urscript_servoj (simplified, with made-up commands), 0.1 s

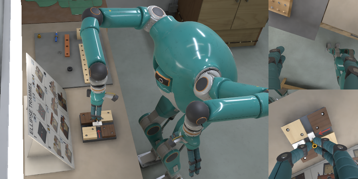R joints 131 35 -88 86 106 -76 24, 502 71 83, 3 11 -99, 59 80 11, 1, tips 0 -10 145, 12 8 147, -12 9 146. L joints 67 133 -30 106 -52 95 -78, 353 463 238, 0 0 -100, 0 -100 0, 126, tips 0 75 145, 12 -74 147, -12 -74 147. Torso joints 375. Base. Camera 929 986 1339, -37 -57 -73, -89 46 9
right: servoj([2.2791, 0.6054, -1.5291, 1.4959, 1.8549, -1.3244, 0.4167])
right: rq_move(252)
right: set_thumb([0.000, -0.010, 0.145])
right: set_index([0.012, 0.008, 0.147])
right: set_middle([-0.012, 0.009, 0.146])
left: servoj([1.1762, 2.3192, -0.5207, 1.8554, -0.9150, 1.6507, -1.3599])
left: rq_move(0)
left: set_thumb([0.000, 0.075, 0.145])
left: set_index([0.012, -0.074, 0.147])
left: set_middle([-0.012, -0.074, 0.147])
set_torso([0.375])
set_base([0.000, 0.000, 0.0000])

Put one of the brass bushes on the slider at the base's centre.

right: servoj([2.2740, 0.6027, -1.5309, 1.4929, 1.8508, -1.3206, 0.4158])
right: rq_move(255)
right: set_thumb([0.000, -0.005, 0.143])
right: set_index([0.012, 0.003, 0.145])
right: set_middle([-0.012, 0.005, 0.145])
set_base([0.000, 0.000, -0.0001])
